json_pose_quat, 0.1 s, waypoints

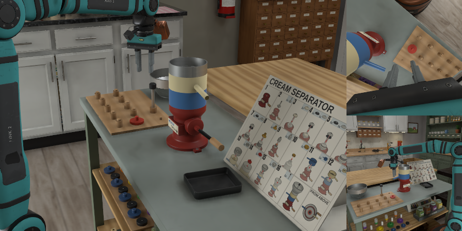R 513 379 227, 0 -1 -100, -83 55 0, 34. Base. Camera 255 -1055 646, 22 90 -38, 97 -24 0
{"arm": {"position": [0.513, 0.379, 0.227], "rotation": [0.002, 0.473, -0.881, 0.002], "gripper": 0.034}, "base": [0.000, 0.000, 0.000]}

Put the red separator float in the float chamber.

{"arm": {"position": [0.485, 0.408, 0.120], "rotation": [0.002, 0.645, -0.764, 0.000]}, "base": [0.001, 0.001, 0.000]}
